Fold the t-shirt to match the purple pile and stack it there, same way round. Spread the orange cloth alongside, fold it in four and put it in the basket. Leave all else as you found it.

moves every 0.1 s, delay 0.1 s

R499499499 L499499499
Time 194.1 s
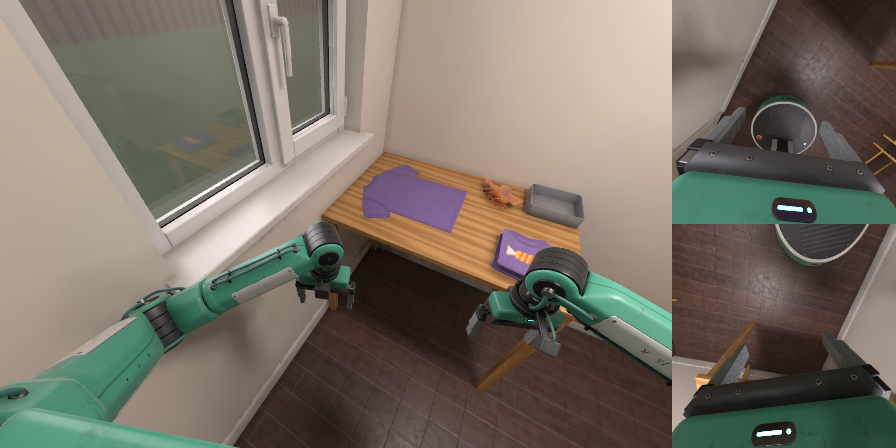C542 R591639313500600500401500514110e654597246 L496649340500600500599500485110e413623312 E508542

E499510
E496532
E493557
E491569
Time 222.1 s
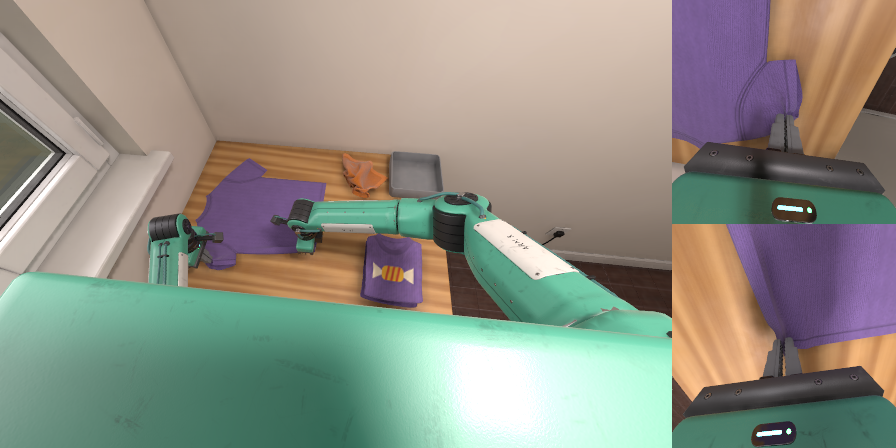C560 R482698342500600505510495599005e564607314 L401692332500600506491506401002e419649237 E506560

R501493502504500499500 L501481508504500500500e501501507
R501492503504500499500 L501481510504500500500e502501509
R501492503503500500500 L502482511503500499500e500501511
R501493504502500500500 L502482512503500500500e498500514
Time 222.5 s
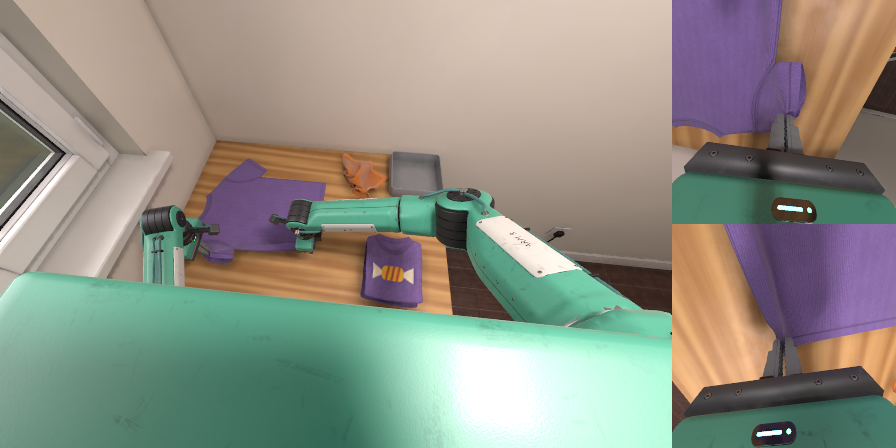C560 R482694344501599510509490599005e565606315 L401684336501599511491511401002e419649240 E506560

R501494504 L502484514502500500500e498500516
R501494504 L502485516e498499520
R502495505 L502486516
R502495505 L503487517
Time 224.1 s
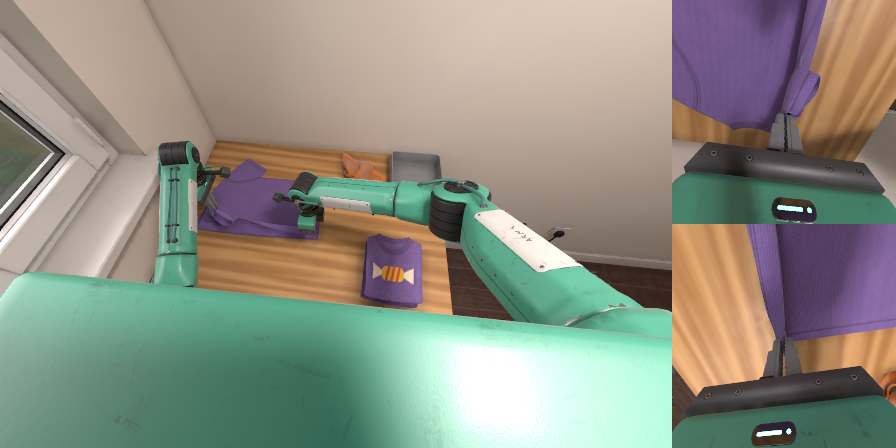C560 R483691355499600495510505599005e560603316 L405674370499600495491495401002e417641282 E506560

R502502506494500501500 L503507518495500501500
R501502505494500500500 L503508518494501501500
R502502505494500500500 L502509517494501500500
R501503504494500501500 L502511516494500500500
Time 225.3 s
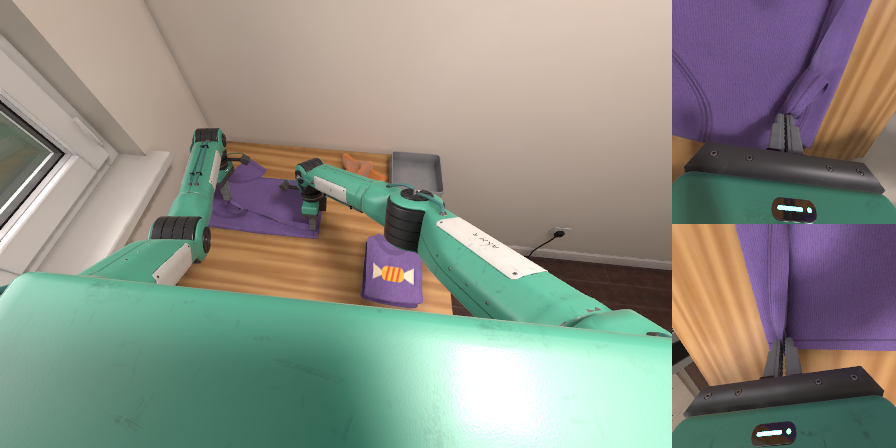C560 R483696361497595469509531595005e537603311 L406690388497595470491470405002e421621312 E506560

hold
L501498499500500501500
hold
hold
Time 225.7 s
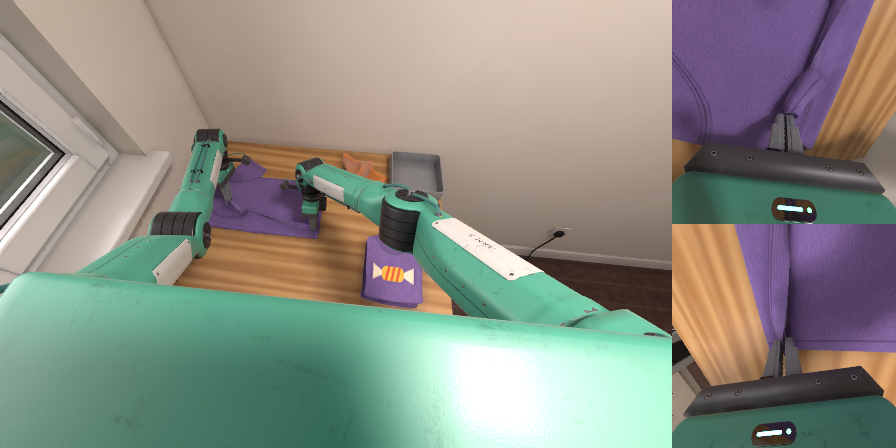C560 R483696361497595469509531595005e536603311 L406691388497595470491470405002e422621313 E506560

L500498498
hold
R502497496 L501498498
hold
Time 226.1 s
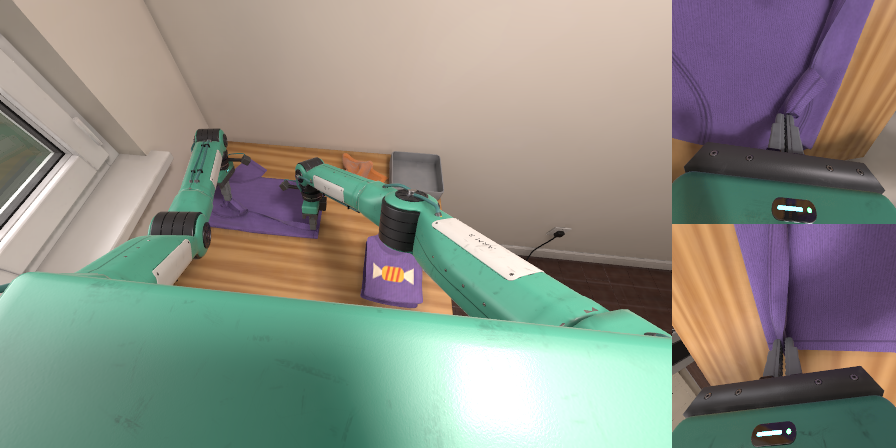C560 R483696361497595469509531595005e538603311 L406691388497595470491470405002e422621313 E506560

hold
hold
hold
hold
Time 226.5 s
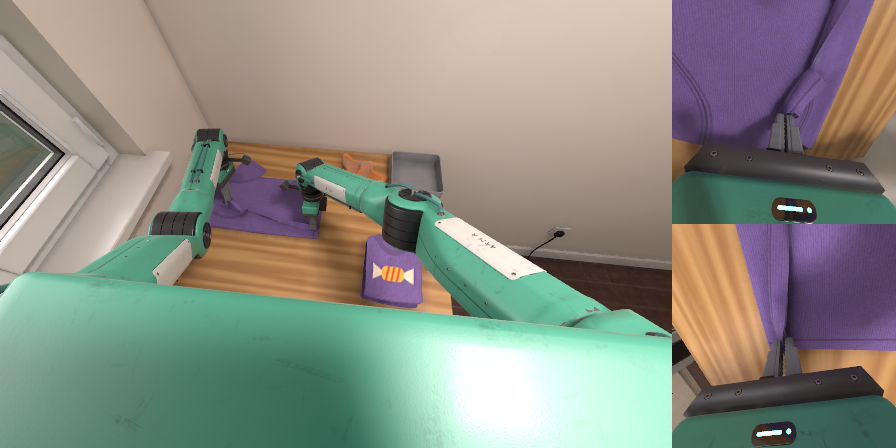C560 R484696361497595469509531595005e538603312 L406691388497595470491470405002e422621313 E506560

hold
R502499499503500500500 L501502499503500499500
R502500499506500500500 L501507499506500499500
R502501498508500499500 L501509499507500499500
R501501499508500499500 L501508499507500499500
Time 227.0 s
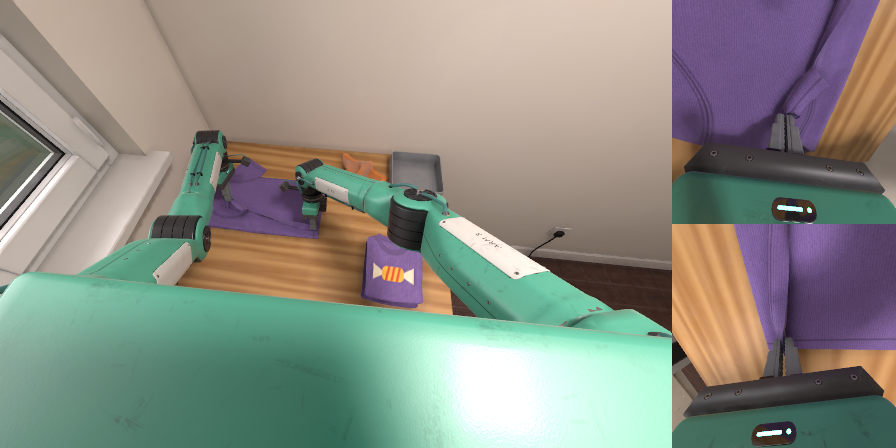C560 R484696361497597475509526596005e544604313 L406693388498597475491475404002e421624309 E506560

R501501499508500500500 L501508499508501499500
R501500500508500500503 L501508500508501499510
R501500501507500500500 L501505501506500500507
R501500502505500500508 L501500503505500500504
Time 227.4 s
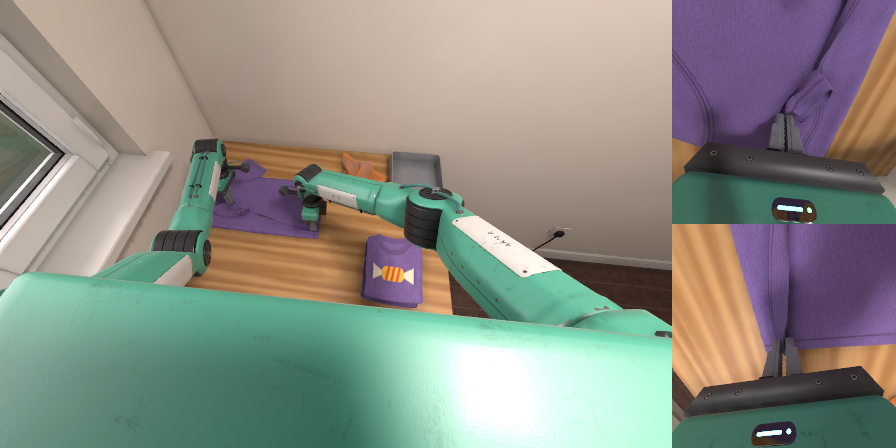C560 R484697361498599486509514599006e550604314 L406697389499599486490486402012e421628304 E506560

R501500502504500500500 L501499503505500500500
R501499502504500499507 L501499503505500499507
R501499502505500499500 L501499502505500499500
R501499503505500500507 L501499502505500500507
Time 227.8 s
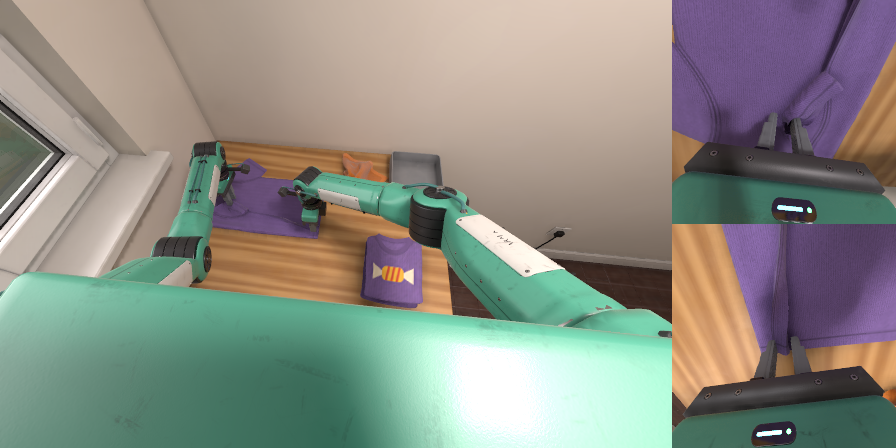C560 R484698363499600493510507599021e552604314 L407697391500600493490493401021e420630302 E506560

R502499503505500500500 L502499503505500500500e505502499
R502499503504500500500 L502499504504500500500
R502499505504500500500 L502499505503500500500
R502499506503500500500 L501499507503500500500
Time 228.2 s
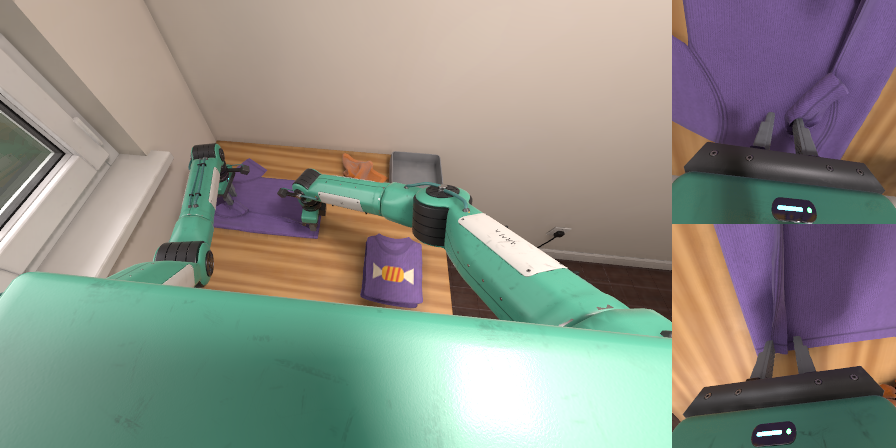C560 R484698365500600500510501600028e553604315 L407697392500600499490499400028e422631301 E506560

R501499506503500499500 L502498508503500499500
R501498507503500499500 L502498508503500500500
R502498507503500500500 L502498508503500500500
R502498507503500500500 L502498507503500500500
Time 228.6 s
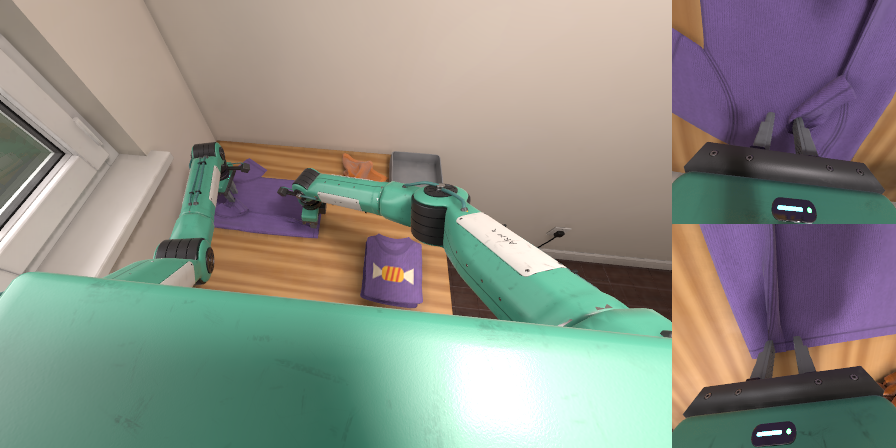C560 R484698368501600504510496599028e552603315 L407697396501600504490504401028e422630303 E506560

R502498507503500500500 L502497508503500500500
R501498507503500500500 L502498508503500500500
R502498507503500500500 L501498508503500500500
R502496506503500500500 L501496508503500500500
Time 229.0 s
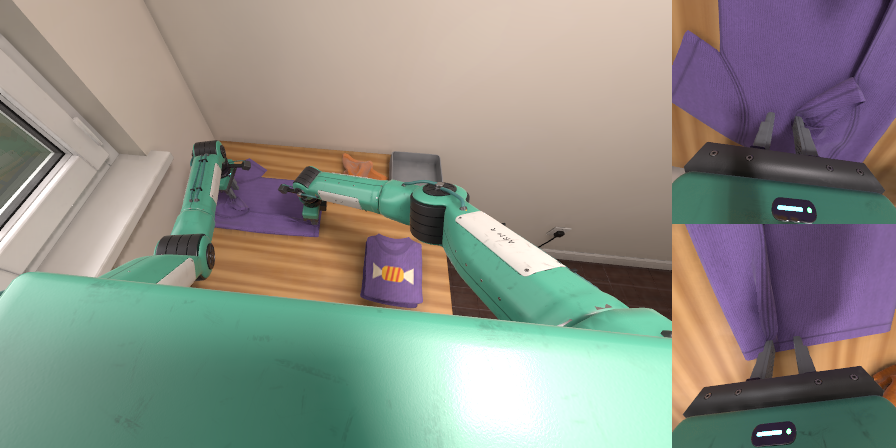C560 R485697372501600508510492599028e551602315 L408697400501600508490508401028e422629304 E506560

R502489505503500500500 L501488506503500500500
R501481504503500500500 L502481504503500500500
R501477503502500500500 L501477503503500499500
R502476503502500500500 L501476503502500499500
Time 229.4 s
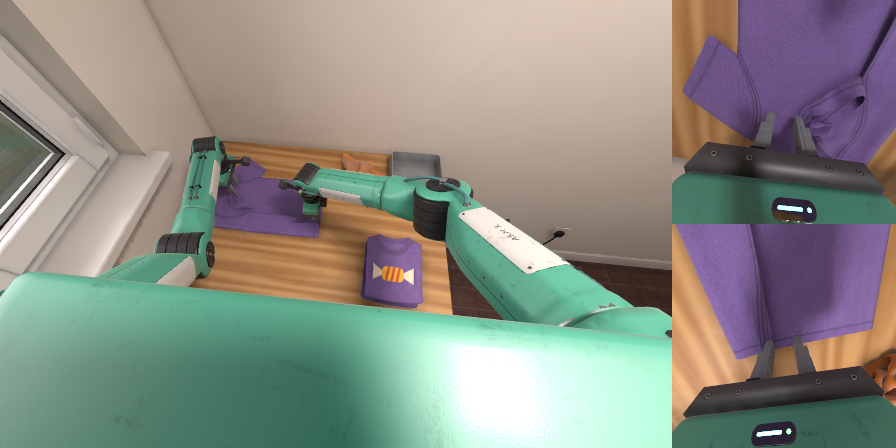C560 R485692374501599512510488599028e554599318 L408692403501599512490512401028e422629304 E506560

R501476503502500500500 L501476503502500500500
R501477504503500499500 L502476504503500500503
R502477504 L501476504
R502478503502500500500 L501477503502500500500
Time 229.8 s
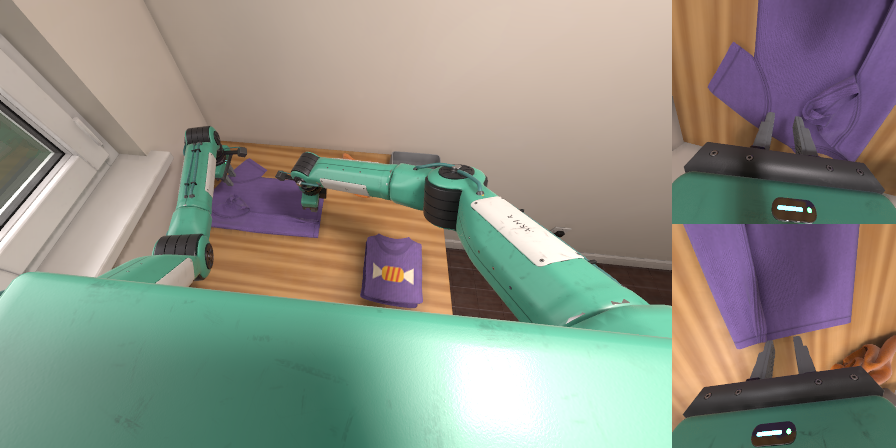C560 R485682376502599516509484598028e558594321 L408682405502599515490516402031e421629304 E506560

R501486501 L501485501
hold
R501498499
hold
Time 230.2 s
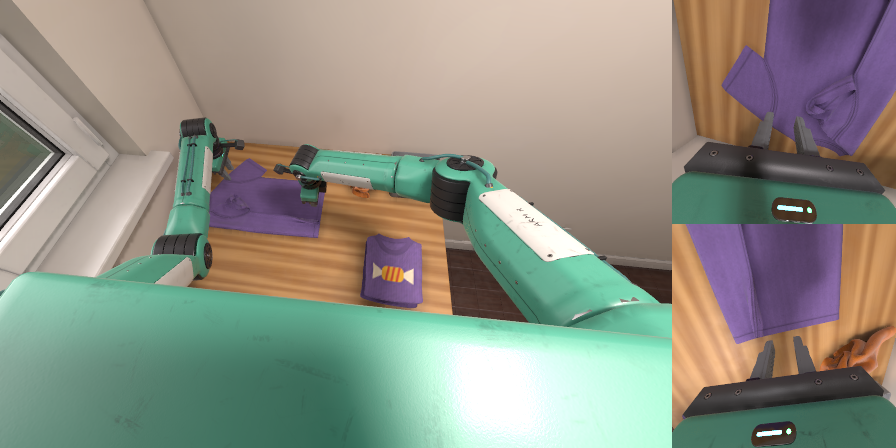C560 R485678377502599517509483598028e559592322 L408677406502599517490517402031e421629304 E506560

R501499499
L501498499
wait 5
R500499499
hold
R501499499
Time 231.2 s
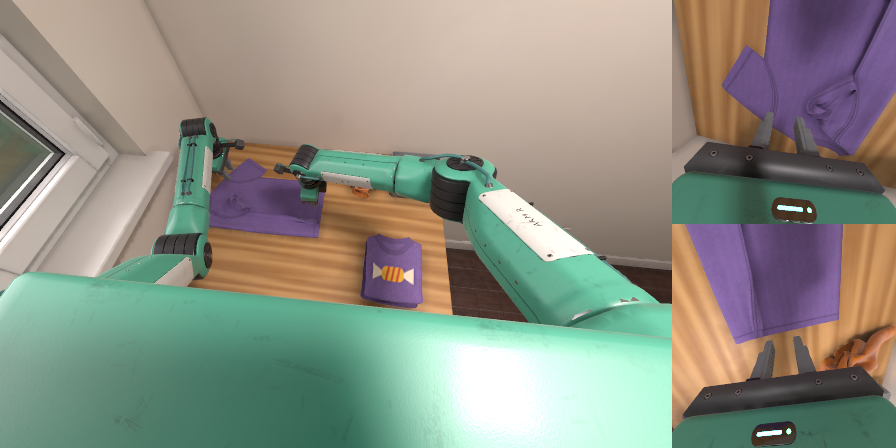C560 R485678377502599517509483598028e559592321 L408677406502599517490517402031e421629304 E506560

hold
R501499499
L501498497500499500500
R501499499 L501498490500496500500
L501499482499493500500
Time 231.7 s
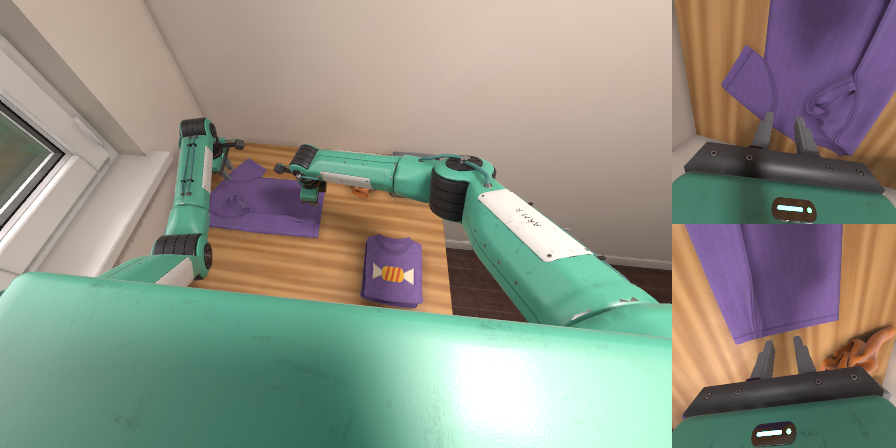C560 R485678377502599517509483598028e559592321 L408677404502599517493517402031e421630302 E506560

L502499476499491499500e507513485
L502499474499489499500
L502500472498487499500
L502501472498486499500
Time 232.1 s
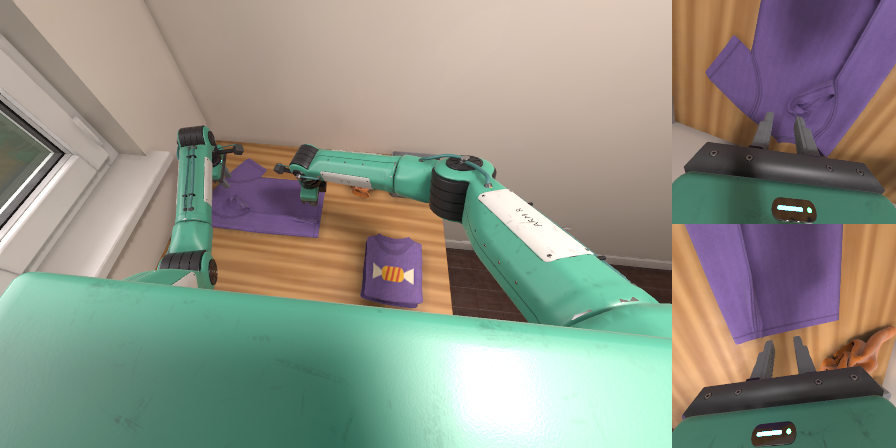C560 R485678377502599517509483598028e559592322 L408677394500599515509515401031e424636294 E506560

L503503473498486499500
L502504473498485500500
L502505475497484499500
L503507477497483499503
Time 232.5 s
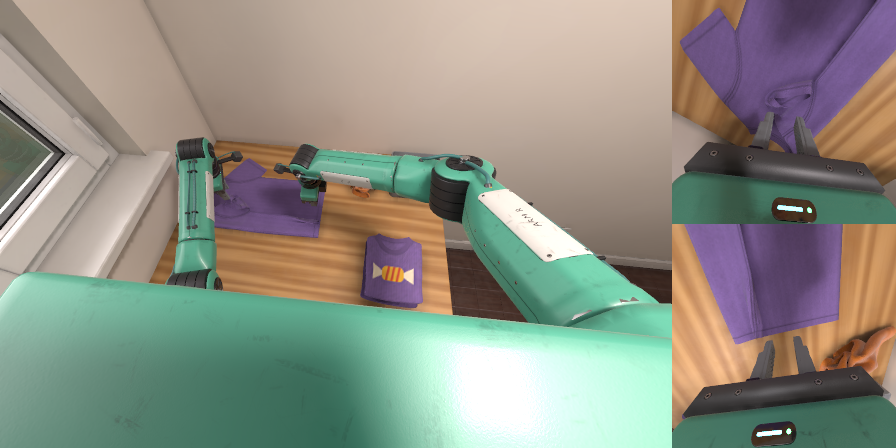C560 R485678377502599517509483598028e559592322 L409679383499599512531511406031e427641286 E506560

L503508480497483499500
L503509482497483499500
L502510485498483499500e515503496
L502511487498483499500
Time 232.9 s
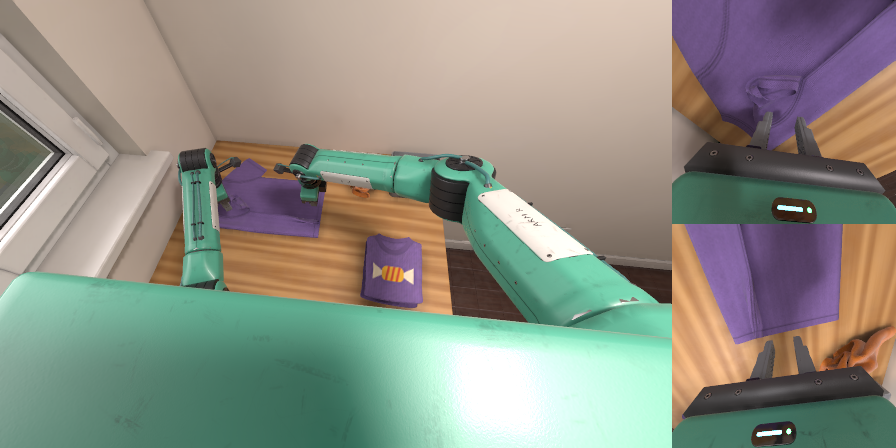C560 R485678377502599517509483598028e559592322 L410684376498600507555507417034e433644281 E506560

L503512490498483499500
L503512493497484499500
L502512495497485500500
L503512497498486500500
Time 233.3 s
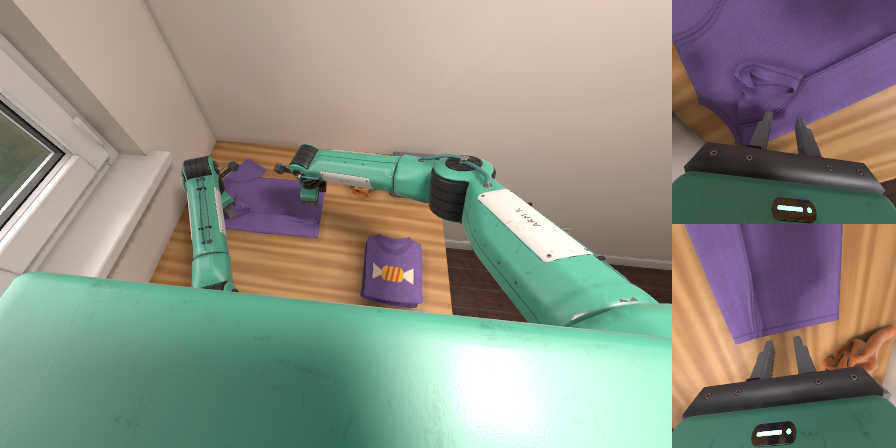C560 R485678377502599517509483598028e559592322 L410690373499600503573503432034e438644281 E506560

L503511498499488499500
L502510499499489499503
L502509499499490500500
L503508500499492500500
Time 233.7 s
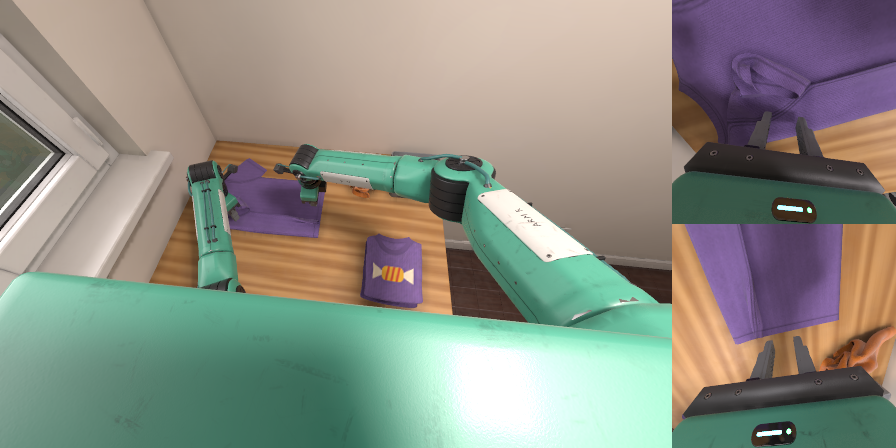C560 R485678377502599517509483598028e559592322 L411695372499600501584501446037e440644283 E506560

L504504504499495500500
L504501508
L504499510
L505500510
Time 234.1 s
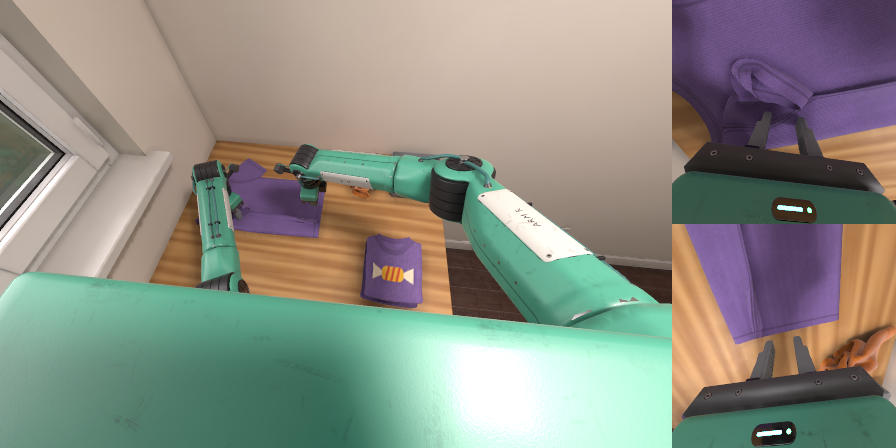C560 R485678377502599517509483598028e559592322 L412697376499600500586500450037e441642286 E506560

L505500510
L506499510
L506499510
L506500510
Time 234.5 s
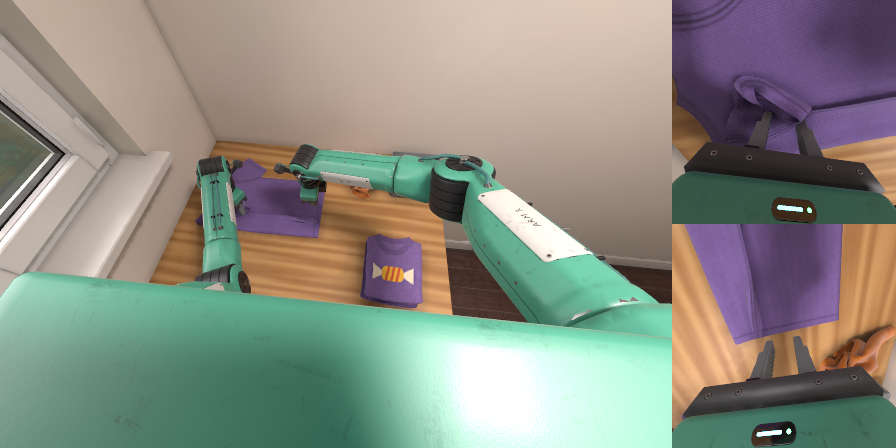C560 R485678377502599517509483598028e559592322 L415697380499600500586500450037e441640290 E506560

L505499511501500500497
L505499511
L505499511
L506499511
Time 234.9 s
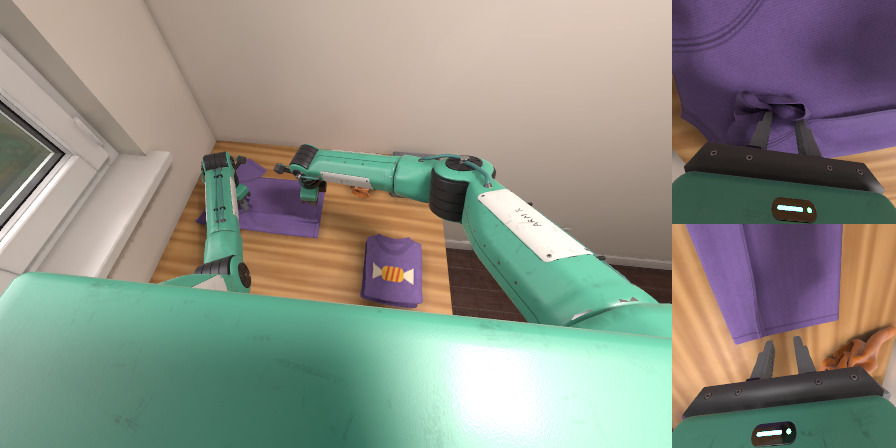C560 R485678377502599517509483598028e559592322 L416698386500600500586501450034e441637295 E506560

L506499510
L505498511
L505499511500500500503
L505498511500500500503
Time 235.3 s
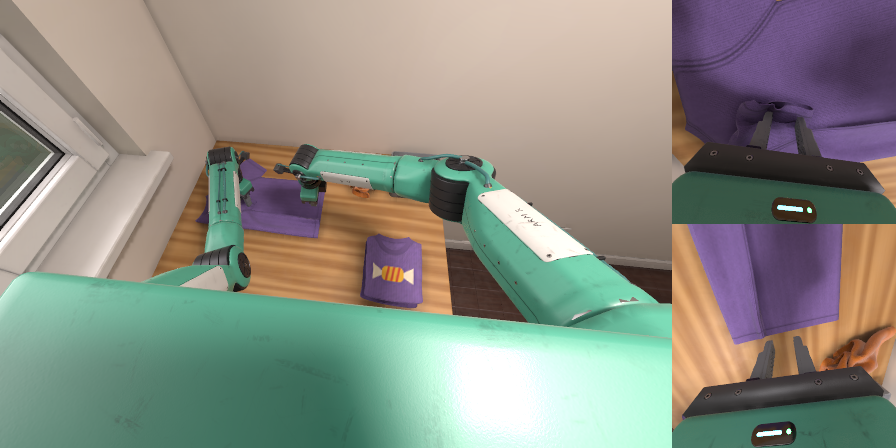C560 R485678377502599517509483598028e559592322 L419698391500600500586500450037e441634300 E506560

L505499510500500500497
L505498511
L505499511
L505497511501501500500
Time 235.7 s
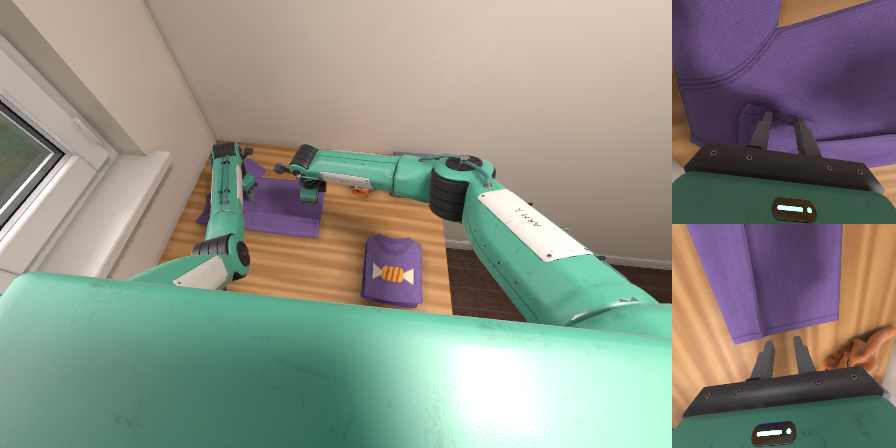C560 R485678377502599517509483598028e559592321 L420698396500600500587500450034e440630305 E506560

L502491508502505500500
L499483506503509500500
L498480504504511501500
L498480504504512501500
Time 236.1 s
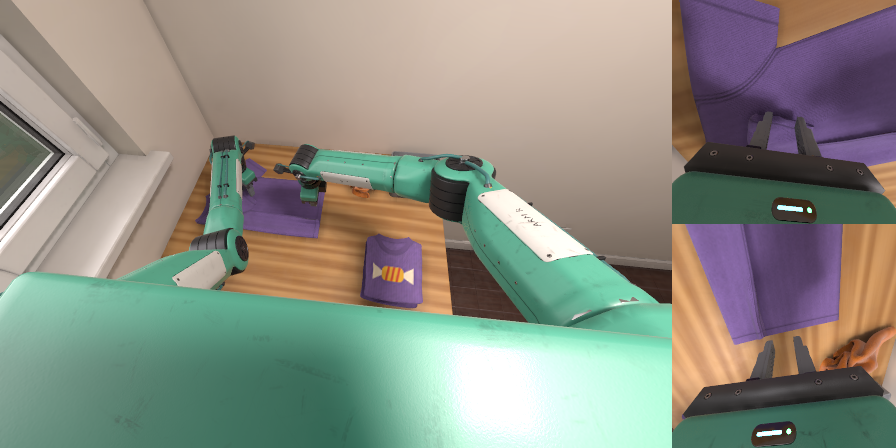C560 R485678377502599517509483598028e559592321 L420693399499600504580503440034e440630305 E506560

L498481504504512500500e500500501
L497481504504512500497
L498480504503511501500
L498480504503511501500
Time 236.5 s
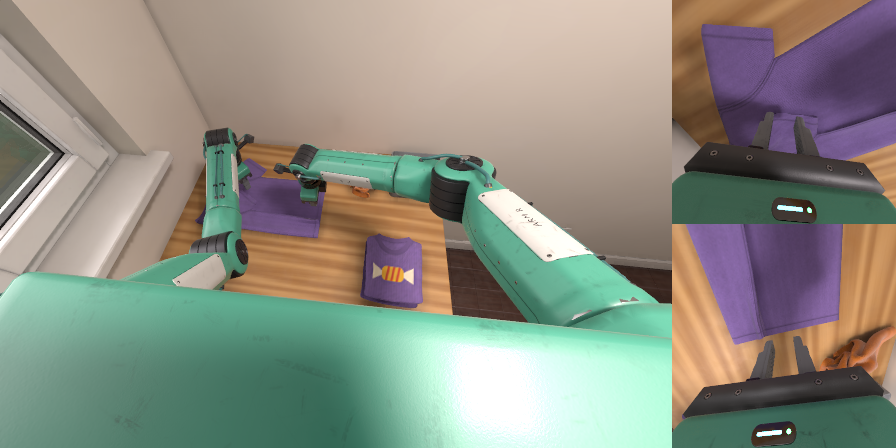C560 R485678377502599517509483598028e559592321 L419684402500600509568507427031e439631304 E506560

L498480504504512500500
L498482504504511500500
L499488502502506500500
L500495500
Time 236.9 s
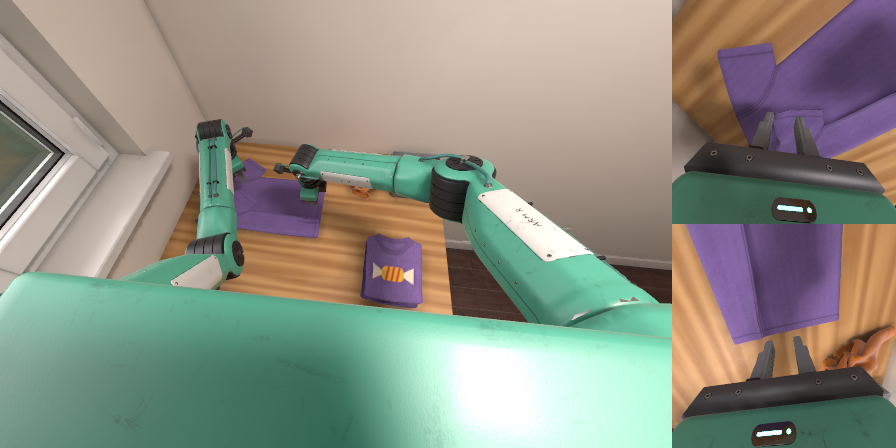C560 R485678377502599517509483598028e559592322 L418678404501599514557511419031e437631304 E506560

hold
hold
hold
B506503500
B517507500
